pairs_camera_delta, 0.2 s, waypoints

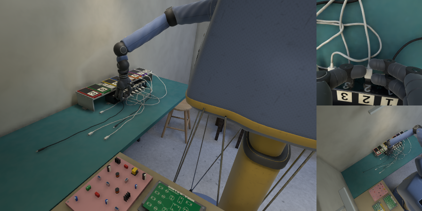R -249 -50 1279, -9 80 59, -53 47 -71, 6, tips 0 -17 158, 15 9 161, -15 14 160. Base. Camera 629, 5 -87 -49

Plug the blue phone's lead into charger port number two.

position x=-2 y=-1 z=+2 rotation rx=+0.0 ry=-0.1 rz=+0.2 grip=-6 thumb thumb_x=+0 thumb_y=+12 thumb_z=-7 index index_x=+0 index_y=-10 index_z=-6 middle middle_x=+0 middle_y=-9 middle_z=-5 | base forward=+0 left=+0 turn_left=+0.0
